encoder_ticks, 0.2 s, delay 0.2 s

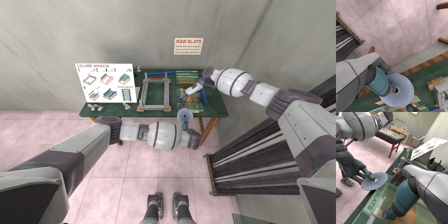R joints 74 36 -83 64 116 -72 -76, 684 -171 50, -20 0 -98, -11 99 2, 88, tips 22 3 153, 34 111 154, 10 112 153. L joints 57 13 -102 97 -4 -81 -73, 566 -126 -14, 100 2 -8, 8 10 99, 1, tips 16 -39 154, 32 -61 153, 9 -61 152. Torso joints 556. Base. Head 0 54. Camera 111 3 726, 58 0 -81, 0 -100 0
2889,2456,1101,2782,3373,1234,1179,88,22,3,153,34,111,154,10,112,153,2701,2196,890,3148,2002,1122,1220,1,16,-39,154,32,-61,153,9,-61,152,556,0,0,2048,2049,2668

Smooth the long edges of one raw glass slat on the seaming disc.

2874,2444,1103,2745,3385,1223,1152,86,22,5,153,34,111,154,9,111,154,2695,2066,890,3023,2021,1104,1203,0,21,-77,139,30,-48,147,7,-54,147,553,0,0,2048,2049,2668
